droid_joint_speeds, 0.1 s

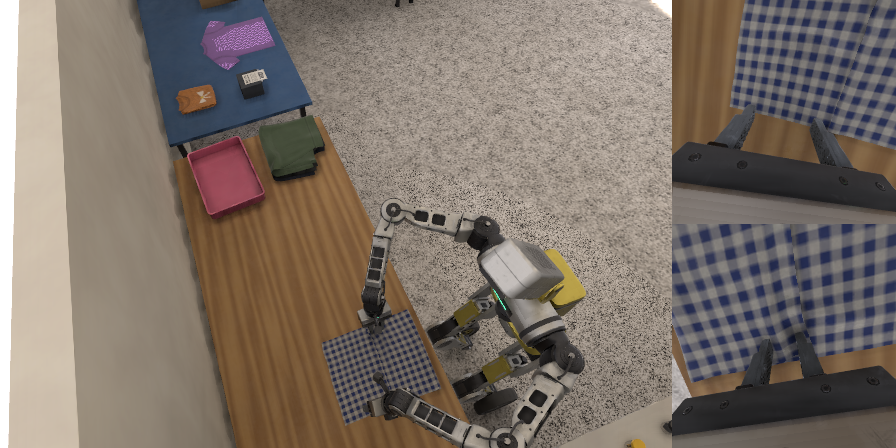R joints 96 39 -117 98 -79 56 -39, 450 -135 796, -1 22 -97, 100 3 0, 31. L joints 98 32 -113 85 -85 53 -40, 551 115 845, 25 -23 -94, -97 1 -26, 72. Torso joints 344. Base. Camera 682 345 2393, -13 -51 -85, -94 33 -5

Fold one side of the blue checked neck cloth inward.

[0.13, 0.03, 0.10, -0.04, 0.15, 0.19, -0.10, 0.58, -0.09, -0.20, 0.09, -0.44, 0.26, 0.21, -0.21, 0.58, 0.000, 0.000, 0.000, 0.00]
